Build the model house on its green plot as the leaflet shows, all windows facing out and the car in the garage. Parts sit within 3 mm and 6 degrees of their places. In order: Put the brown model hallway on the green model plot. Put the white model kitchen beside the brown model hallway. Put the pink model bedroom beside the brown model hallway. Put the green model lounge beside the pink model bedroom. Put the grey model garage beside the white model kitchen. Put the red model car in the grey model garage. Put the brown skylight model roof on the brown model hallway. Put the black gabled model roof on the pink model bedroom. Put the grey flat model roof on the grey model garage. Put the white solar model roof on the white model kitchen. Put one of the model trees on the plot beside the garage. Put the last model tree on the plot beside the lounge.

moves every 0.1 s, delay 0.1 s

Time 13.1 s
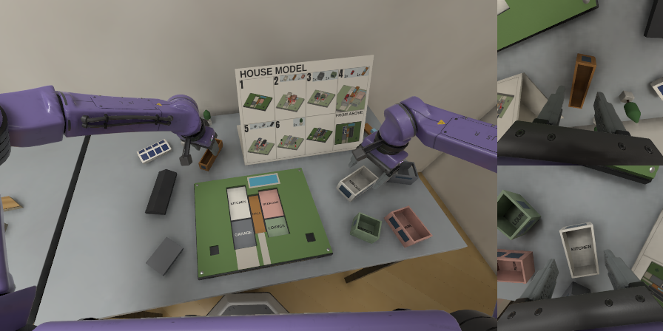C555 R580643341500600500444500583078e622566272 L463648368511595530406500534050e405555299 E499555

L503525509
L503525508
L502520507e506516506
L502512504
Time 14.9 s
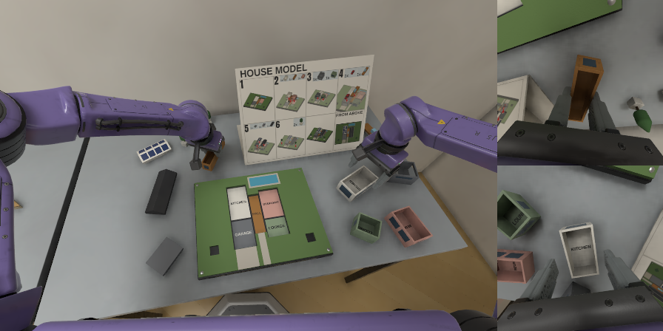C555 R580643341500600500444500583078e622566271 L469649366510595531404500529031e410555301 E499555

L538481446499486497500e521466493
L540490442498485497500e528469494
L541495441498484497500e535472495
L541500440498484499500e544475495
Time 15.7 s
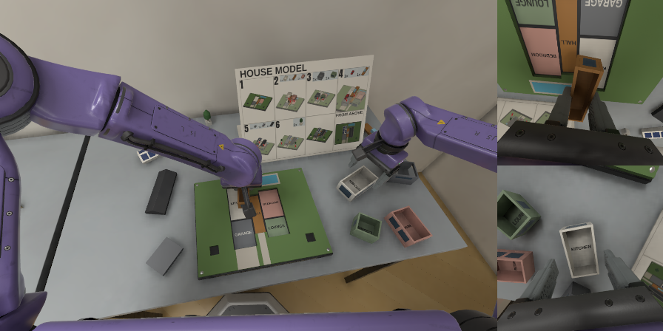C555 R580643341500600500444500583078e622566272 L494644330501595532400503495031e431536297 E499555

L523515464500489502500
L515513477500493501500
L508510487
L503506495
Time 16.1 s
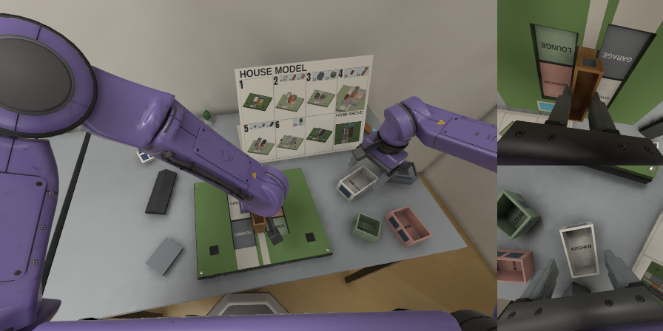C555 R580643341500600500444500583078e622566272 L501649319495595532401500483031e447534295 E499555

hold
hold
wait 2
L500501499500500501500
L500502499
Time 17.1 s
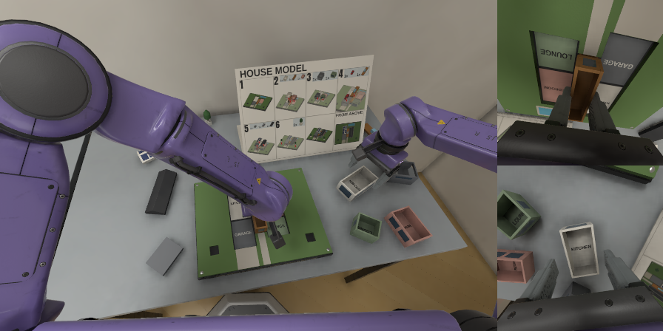C555 R580643341500600500444500583078e622566271 L502651318494595531402499483031e450535295 E499555

L500504500
hold
hold
hold
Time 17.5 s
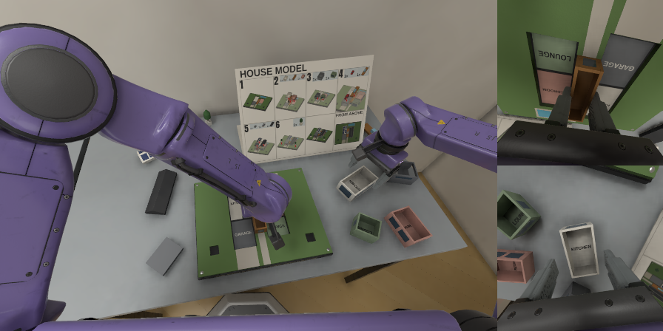C555 R580643341500600500444500583078e622566271 L501652318494595531401499483031e450536295 E499555

R500504501 L500501500
R500509501 L500502500
R500518502 L500503500
R500525502 L500503500
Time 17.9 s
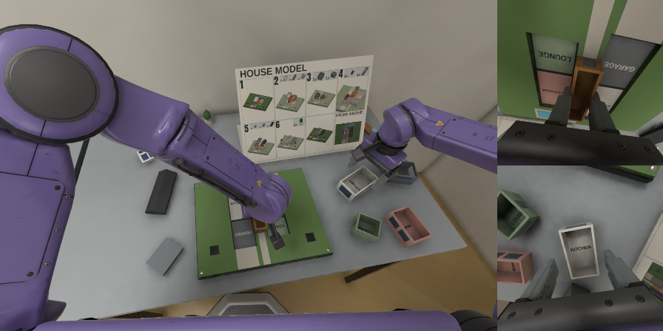C555 R580644341500600500444500583078e622566272 L502652318494595532402500483031e451536295 E499555

R500525501
R500521500500501500500
R500513500
L499500500
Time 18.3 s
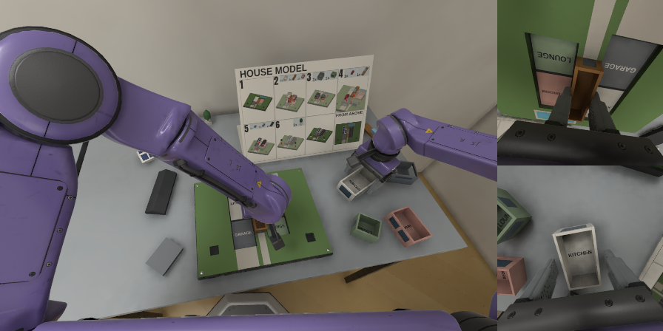C555 R580652341500600500445500583078e621568274 L502653318494595531402500483031e451537295 E499555

hold
R499500500500500500475 L499500500500500500510
L500500500500500500509
hold
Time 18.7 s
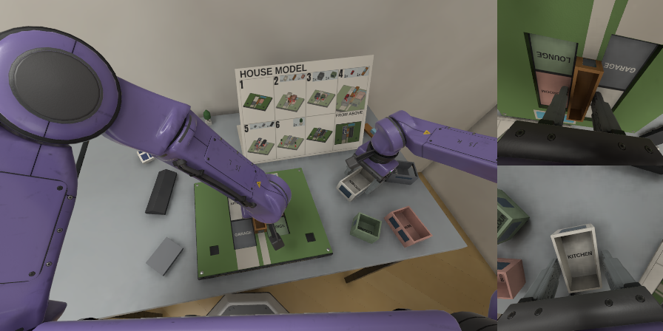C555 R580653341500600500445500584059e621568275 L501653318494595531402500483041e451537295 E499555

hold
R500499500
R499496500 L500496500
R497491499500501500490 L499490500
R491483498501505500500 L497480500e488490496
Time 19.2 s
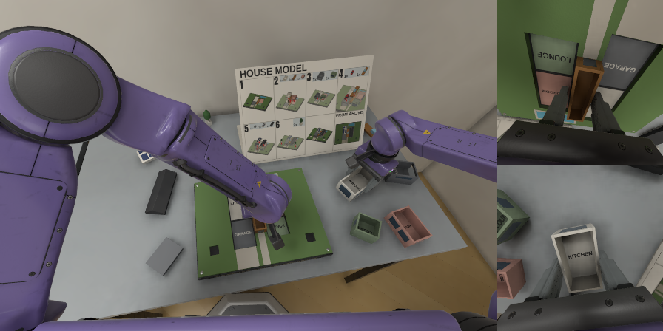C555 R580652341500600500445500584059e620568275 L501653318494595531402499483040e451537295 E499555

R485475497501510500500 L493472501500501501500e480485495
R476468496502515500500 L484465504499504501500
R468465495502519500500 L473462507499507502536
R462466494503522500500 L459462511499510502500e443482489
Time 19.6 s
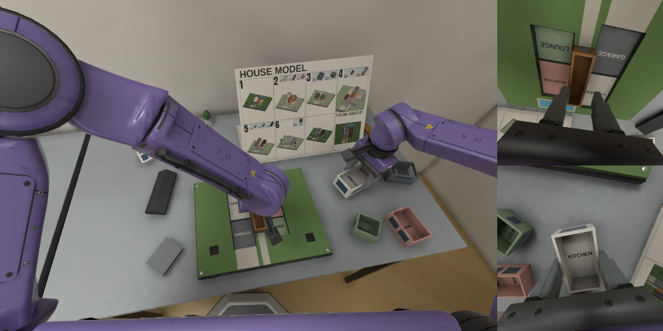C555 R574645341500600501455499589059e620566274 L499644319494595531401499485040e445533294 E499555

R459469494503524500500 L449464514499513503500e433486487
R459473494504525501500 L441469516499515503500e425493484
R459478494505525502500 L437474518498516503500e422499481
R459484494505525503500 L434480518498517503500e422507478
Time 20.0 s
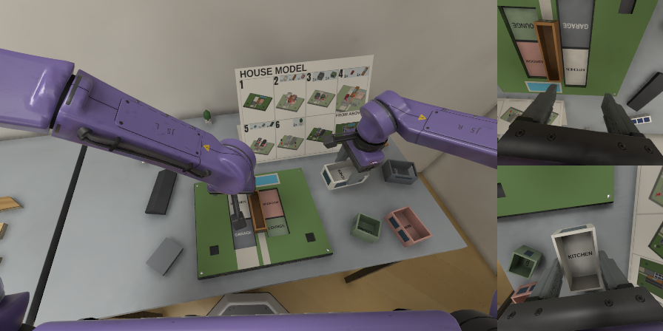C555 R562635339500600505480495598059e619563276 L483632323496595531400496499076e425527290 E499555

R460489494505524503500 L432485519499518503500e424513474
R460494494505524504500 L431491519499518504500e428519472
R459497494504524505500 L430495519500518505500e434524470
R459499493503525505500 L429498519500518507500e442526469
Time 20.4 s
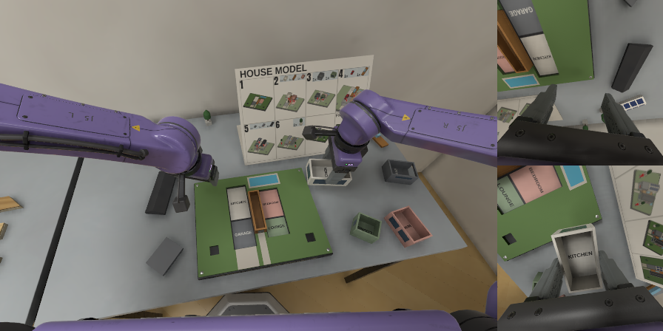C555 R549632337499599511507489599059e616561281 L461627329500595530402493519076e400530282 E499555

R459499493502525505500 L428500520500518508500e449528468
R459499493501525505500 L427501520500517510500e456528468
R459499493500525506500 L427501520500517511500e462528469
R459500493499525505500 L427501520500517512500e468527471
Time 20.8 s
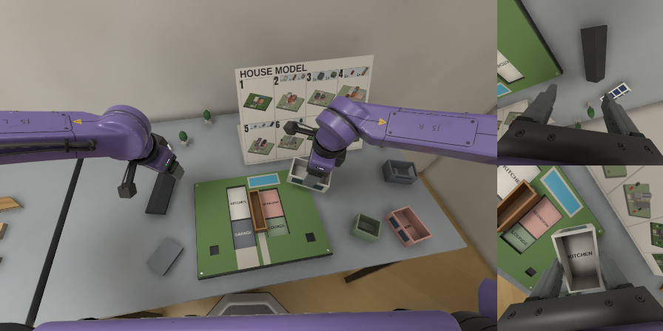C555 R536631335497599514535488593059e610560287 L439627335498595531409486538076e382539271 E499555

R459500492498525505500 L427501520499517512500e473526474
R459500491496524504500 L426501520499517512500e478525477
R459499492495524504500 L426502520499516512500e481524479
R460500492494524503500 L426504520498516512500e484523482
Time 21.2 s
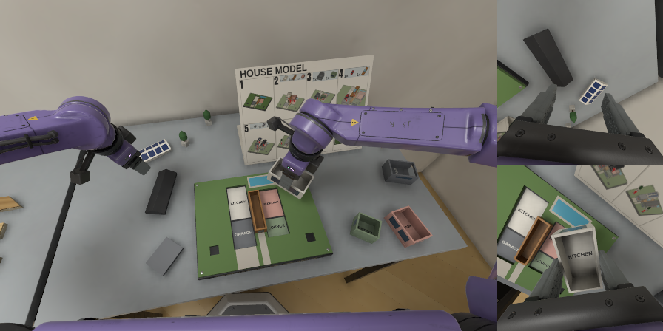C555 R522631332496599512560493580059e603561294 L416627342492595531420476555076e372548262 E499555

R460500492494525502500 L427505520498516512500
R460500491494525501500 L427507520497517511500
R460500491495525500500 L428507519498517510500
R460500491495524499500 L433507518498516509500
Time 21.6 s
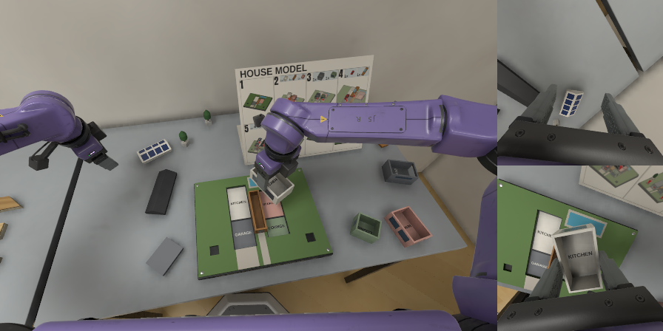C555 R509631330496600506579499561059e592562302 L393629348487594531435469569076e368555257 E499555

R460500491495524499500 L440506515498514508500
R460500492496524499500 L455504512498510506500
R462502492497524499500 L469502509499507504500
R467510493498521499500 L484501505
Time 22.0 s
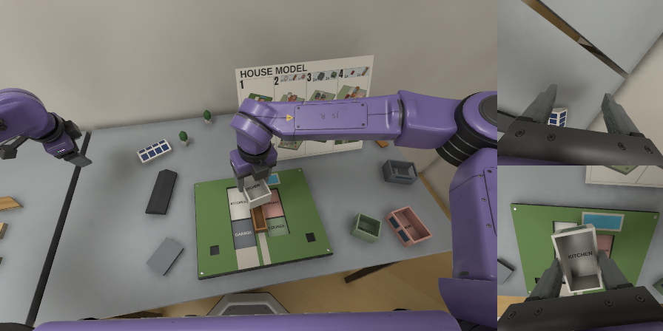C555 R497632327499600502593500537059e580563307 L375631353485594530449466579076e367558256 E499555

R472520494499517499500
R481530496499512500500
R489535498
R496531499
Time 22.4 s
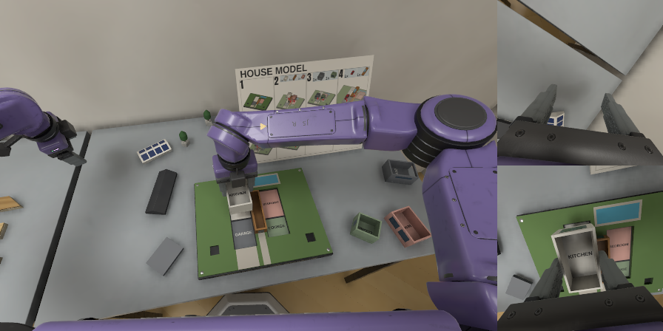C555 R488638325500600500598500519059e570566311 L372631354484594531451465580076e367559257 E499555

R499523499500501500500
L500499500
R500505500
hold
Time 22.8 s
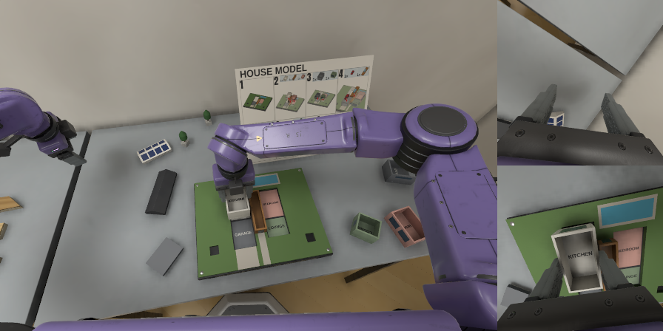C555 R487645325500600500598500517059e568571311 L372631354484594531451465580076e367559256 E499555

hold
hold
R502500500
R503501500500501501500
R504501501
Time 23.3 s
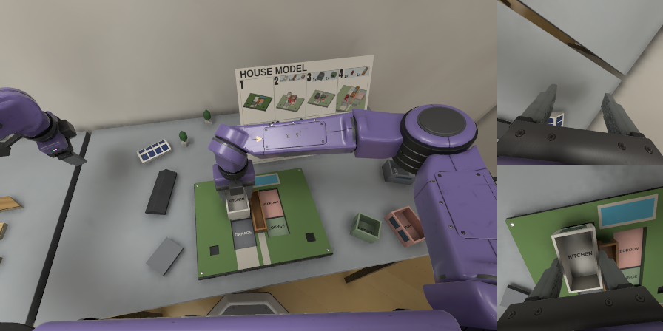C555 R487646325500600500598500517059e568571311 L372631354484594531451465580076e367559257 E499555

R504501501
R502502500
R501502500
R500504500
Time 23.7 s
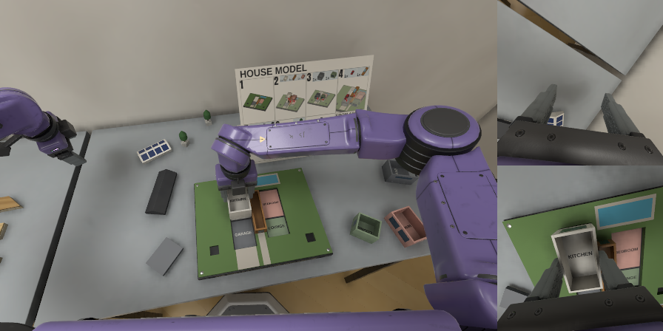C555 R488646326499600500599501516059e569572311 L372631354484594531451465580076e367559257 E499555

R500504500
hold
hold
hold
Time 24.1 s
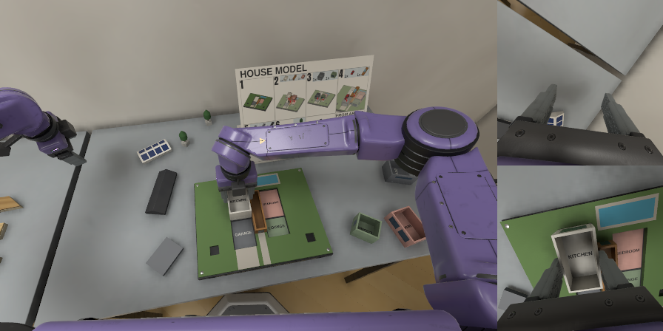C555 R488647326499600500599501517059e569573311 L372631354484594531451465580076e367559257 E499555

hold
R500502500501500500500
R500504500
hold
R500503500500500500510
R500502500500500500509
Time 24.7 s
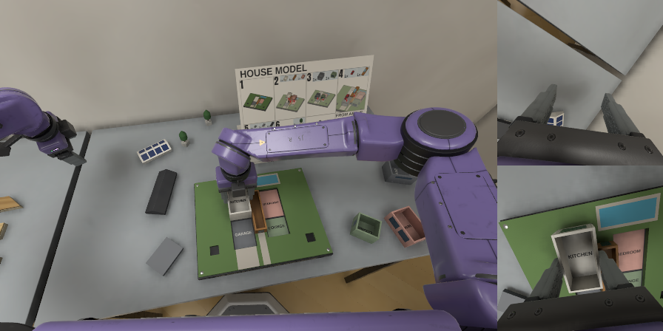C555 R488649326499600501599501517059e569573311 L372631354484594531451465580076e367559257 E499555

hold
hold
R500499500
R500495500
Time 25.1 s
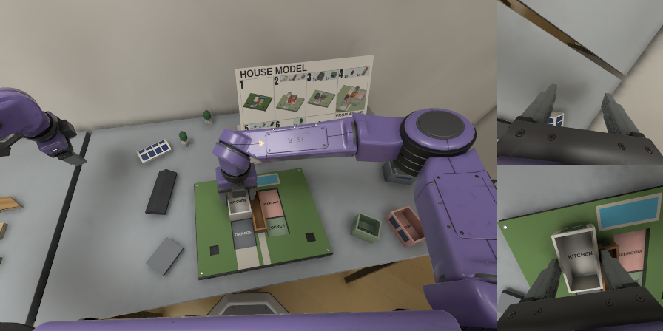C555 R488649326499600501599501517068e569573311 L372631354484594531451465580076e367559257 E499555

R501489500
R505480499
R510473498501500500510
R523472496501499501500
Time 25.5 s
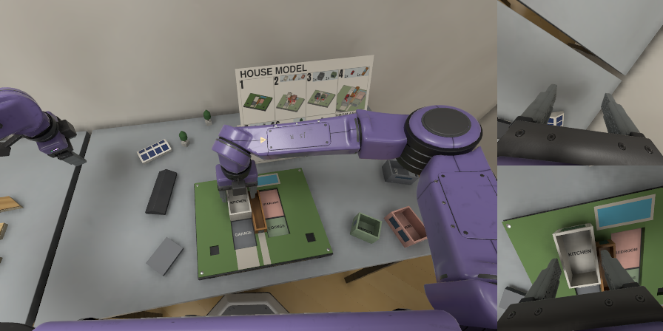C555 R489645325499600501599501517068e569572311 L372631354484594531451465580076e367559257 E499555

R537475495502498501500
R553484493504498502500 L501500500500500501500
R563492491505498502500
R570497490507498502500
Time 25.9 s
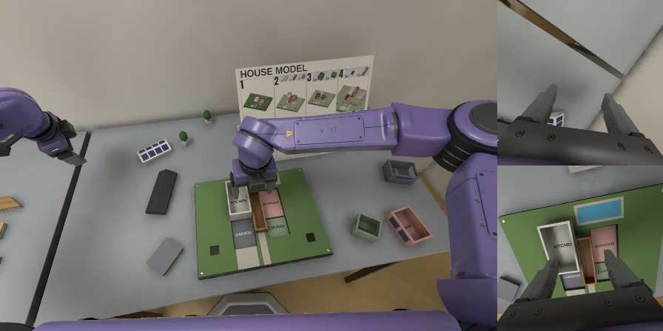C555 R501638324498600504598502518078e581567308 L372631354484594531451465580076e367559257 E499555

R573499490508497502500
R574500490509497501500
R575500491508497500500e565505440
R575500493507497498500e558509436
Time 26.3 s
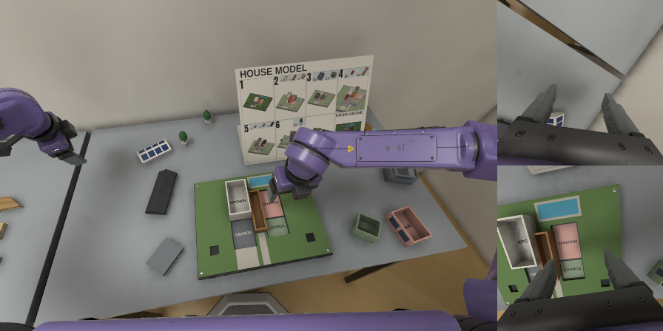C555 R524637321495599513598502521078e603565295 L372631354483594531451465580076e367558257 E499555

R575500495505497497500 Le499504500
R576501495502498495500
R576501493499498495500
R575501488496498495500 L499500499
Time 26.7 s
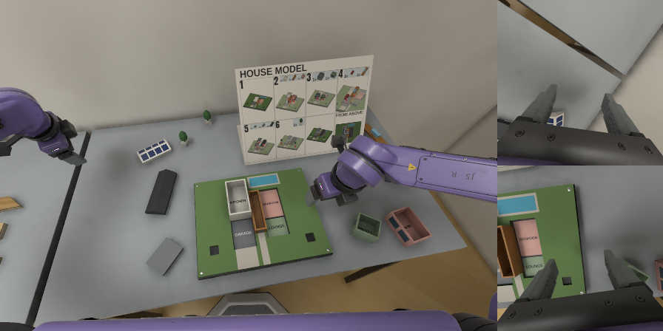C555 R548637320497598519597498524078e621569273 L372631354483594531451465580076e366559257 E499555

R574501483493498495500
R574503480492497496500
R573505479490497498500
R573508480490497499500
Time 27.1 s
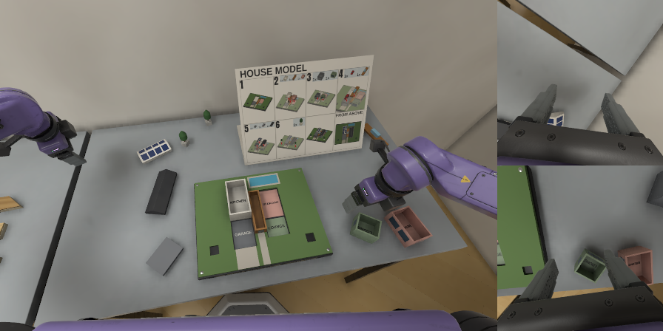C555 R572637315501599512596496527078e629575251 L372631354483594531451465580076e366560256 E499555

R573510482491498500500
R568511485492498500500
R561511487494498500500
R547509490496498500500
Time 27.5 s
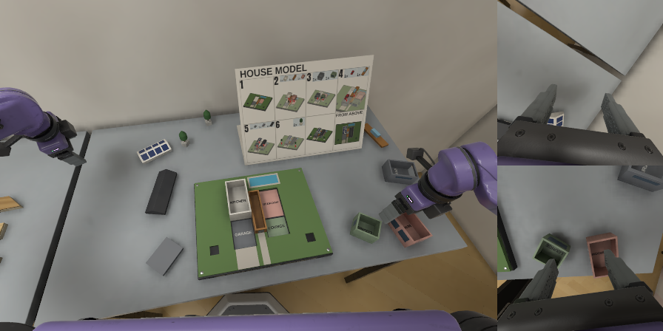C555 R594640309500600503595499530078e630582233 L372631354483594531451465580076e366560256 E499555

R533507493
R519504497
hold
hold
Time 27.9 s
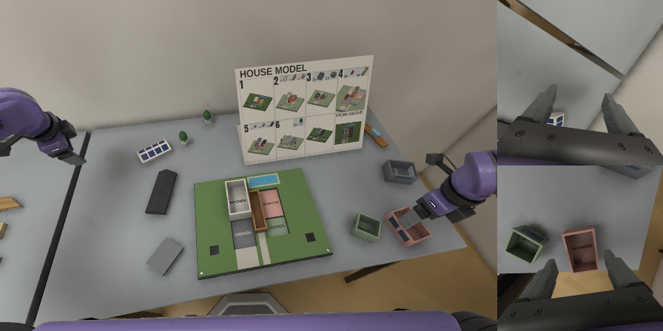C555 R604642307500600500595500532078e628584227 L372631354483594531451465580076e366560256 E499555

hold
hold
R500505500
R500510500
R500520500
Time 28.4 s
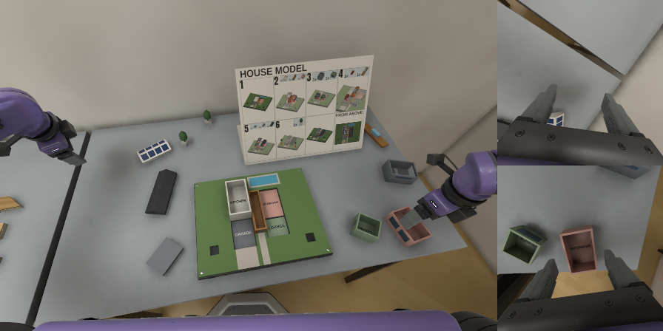C555 R605643307500600500595500532078e629584227 L372631354483594531451465580076e366560256 E499555

R500526499
R500526499
R500521499
R500512500
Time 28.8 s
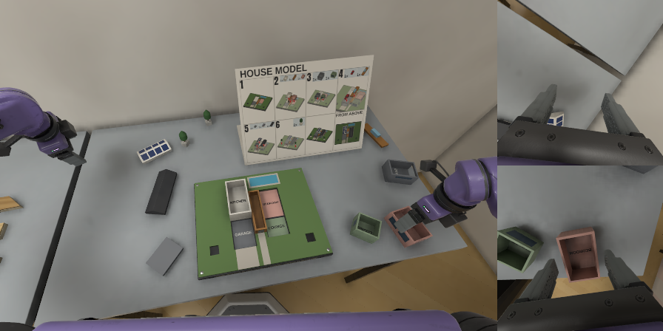C555 R605650307500600500595500531078e629584227 L372631354483594531451465580076e366560256 E499555

R500506500
hold
R500500500500500500474
hold
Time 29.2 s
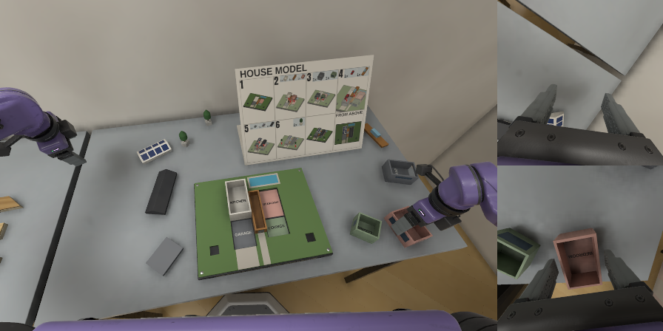C555 R605653307500600500595500531078e629584228 L372631354483594531451465580076e366560256 E499555

hold
hold
R500500500
hold
hold
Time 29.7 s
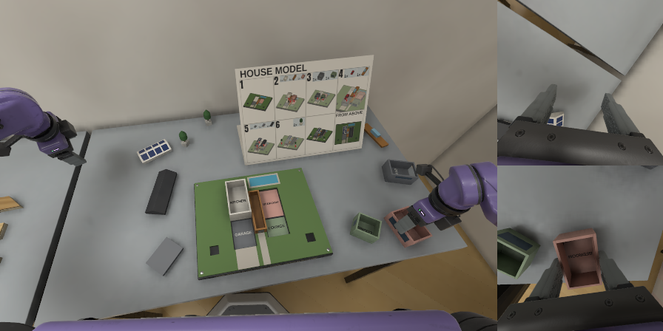C555 R605653307500600500595500531059e629584228 L372631354483594531451465580076e366560256 E499555

R500496500
R500489500500500500490
R500476500
R499465500 L500500500
R496458501500497500500
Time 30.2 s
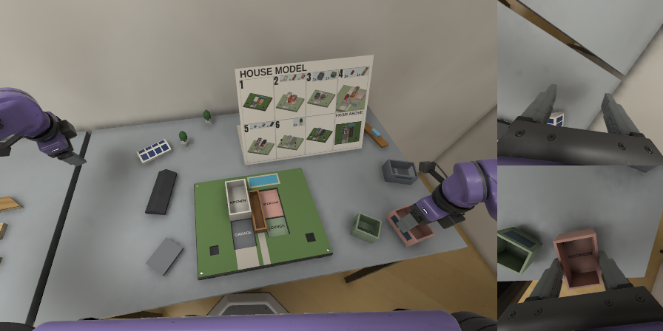C555 R605649307500600500595500531059e628584227 L372631354483594531451465580076e366560256 E499555

R492459502500493500500
R487468503500487500500
R482480504500482500500
R477490504501479499500
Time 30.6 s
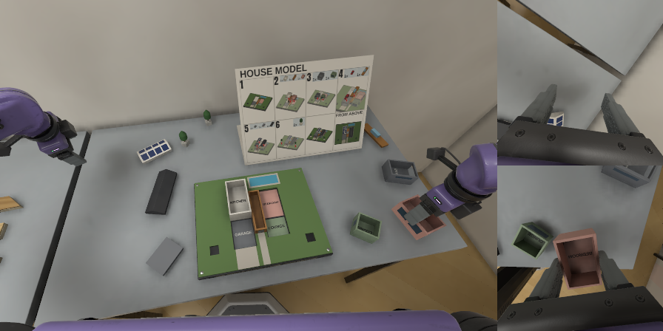C555 R602637308500600501592500540059e629584227 L372631354483594531451465580076e366560257 E499555

R475496505501477499500
R474499505502476499500
R474500506502475499500
R474500506502475499500
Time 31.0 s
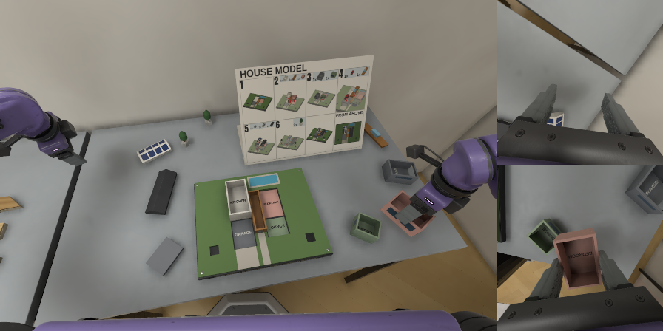C555 R595635309501600502579498562059e630582232 L372631354483594531451465580076e366560257 E499555

R474500506502475499500
R474499506502476499500
R474499506503476499500
R474499506503476498500
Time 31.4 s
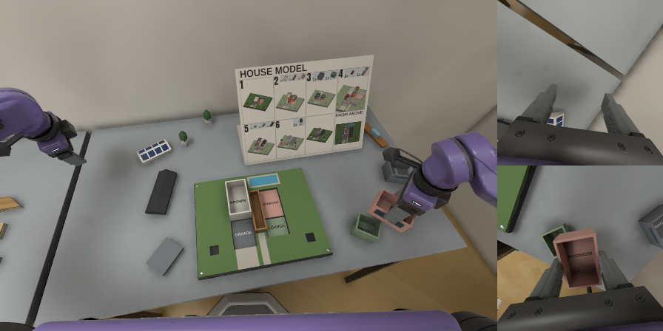C555 R586635311502600505559495581059e630580237 L372631354483594531451465580076e366560256 E499555

R474500506503476498500
R474500506503476498500
R474500506503476498500
R474499507503476498500
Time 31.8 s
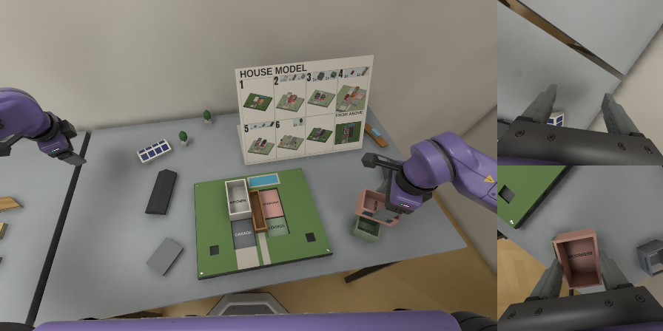C555 R578635313503600508535491593059e630578244 L372631354483594531451465580076e366560256 E499555

R474499507503475498500
R474499507502475499500
R474500507502475499500
R474500506501476499500
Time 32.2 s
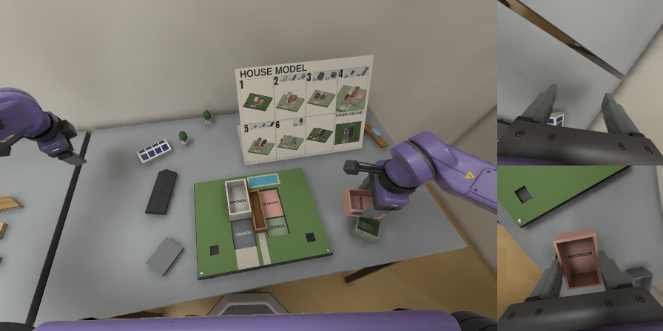C555 R569635316502599512508488599059e629575251 L372631354483594531451465580076e366560256 E499555

R474500506501476498500
R474500505501476498500
R473500504501476498500e492495526
R473500503500476498500
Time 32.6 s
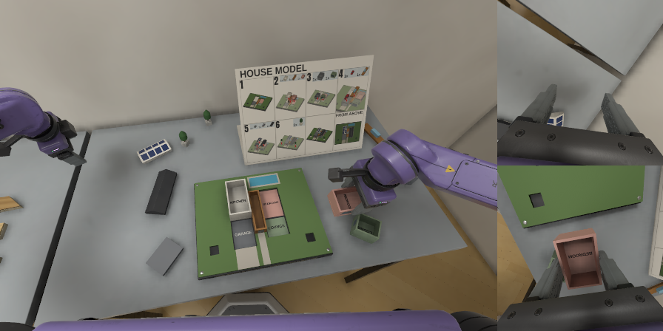C555 R561635318501599513481487597059e627572259 L372631354483594531451465580076e366560256 E499555

R473499503500475499500
R473499504499475499500
R473499504499475499500
R474500504498476498500
